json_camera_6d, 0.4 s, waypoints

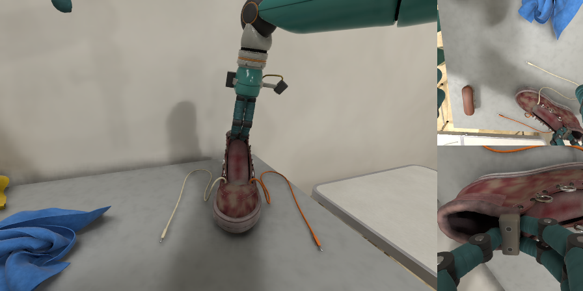R 48 -34 468, -12 87 47, -6 47 -88, 12, tips 0 -14 145, 12 15 146, -12 14 146. L -145 -137 139, 0 94 33, -32 -32 89, 126, tips 0 75 145, 12 -74 147, -12 -74 147. Base. Head -9 20. Camera 1073, 0 -94 -34
{"right": {"position": [0.048, -0.034, 0.468], "rotation": [0.990, 0.138, 0.008, -0.058, 0.466, -0.883], "gripper": 0.012, "thumb": [0.000, -0.014, 0.145], "index": [0.012, 0.015, 0.146], "middle": [-0.012, 0.014, 0.146]}, "left": {"position": [-0.145, -0.137, 0.139], "rotation": [-0.946, 0.104, -0.307, -0.324, -0.317, 0.891], "gripper": 0.126, "thumb": [0.000, 0.075, 0.145], "index": [0.012, -0.074, 0.147], "middle": [-0.012, -0.074, 0.147]}, "base": [0.000, 0.000, 0.000], "head": [-0.159, 0.348]}

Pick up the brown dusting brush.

{"right": {"position": [0.046, -0.031, 0.462], "rotation": [0.990, 0.142, 0.020, -0.050, 0.473, -0.880], "gripper": 0.000, "thumb": [0.000, 0.017, 0.126], "index": [0.012, -0.012, 0.133], "middle": [-0.012, -0.010, 0.134]}, "left": {"position": [-0.145, -0.136, 0.139], "rotation": [-0.945, 0.106, -0.310, -0.328, -0.319, 0.889], "gripper": 0.126, "thumb": [0.000, 0.075, 0.145], "index": [0.012, -0.074, 0.147], "middle": [-0.012, -0.074, 0.147]}, "base": [0.000, 0.000, 0.000], "head": [-0.157, 0.348]}
